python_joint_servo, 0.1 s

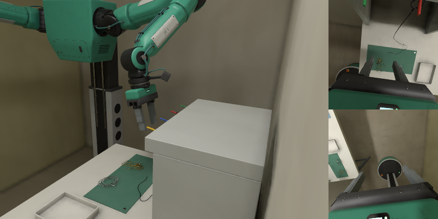R joints 98 8 -77 83 -84 105 -104, 574 56 451, 0 0 -100, 0 -100 0, 110. L joints -21 106 -12 106 82 -58 111, 428 628 183, 0 24 -97, 100 -4 -1, 55. Torso joints 798. Camera 1050 976 464, -86 -40 -31, -43 90 3
right.servo_j([1.704, 0.146, -1.348, 1.446, -1.468, 1.824, -1.812])
right.gripper.move(0.110)
left.servo_j([-0.374, 1.858, -0.201, 1.851, 1.425, -1.018, 1.944])
left.gripper.move(0.055)
torso.move(0.798)

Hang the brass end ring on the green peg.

right.servo_j([1.704, 0.147, -1.348, 1.447, -1.469, 1.824, -1.811])
left.servo_j([-0.462, 1.789, -0.138, 1.830, 1.429, -0.988, 1.908])
